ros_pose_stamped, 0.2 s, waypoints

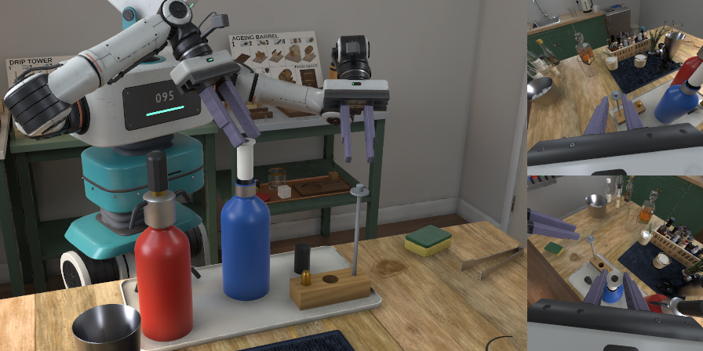R 472 -40 331, 63 14 -77, 22 -98 0, 37. L 589 149 280, 56 -53 -63, -68 -73 0, 30. Base. Camera 1322 -760 700, -69 62 -37, 67 74 0
right_pose: {position: {x: 0.4723, y: -0.0402, z: 0.3311}, orientation: {x: -0.934, y: -0.104, z: -0.339, w: 0.039}}
right_gripper: {position: 0.0372}
left_pose: {position: {x: 0.5895, y: 0.1485, z: 0.2804}, orientation: {x: 0.841, y: -0.331, z: 0.397, w: 0.159}}
left_gripper: {position: 0.0303}
base: {forward: 0.0000, left: 0.0000, turn_left: 0.000}

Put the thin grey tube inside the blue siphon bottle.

right_pose: {position: {x: 0.4631, y: -0.0416, z: 0.3242}, orientation: {x: -0.913, y: -0.101, z: -0.392, w: 0.045}}
right_gripper: {position: 0.0345}
left_pose: {position: {x: 0.5908, y: 0.1480, z: 0.2804}, orientation: {x: 0.838, y: -0.336, z: 0.399, w: 0.158}}
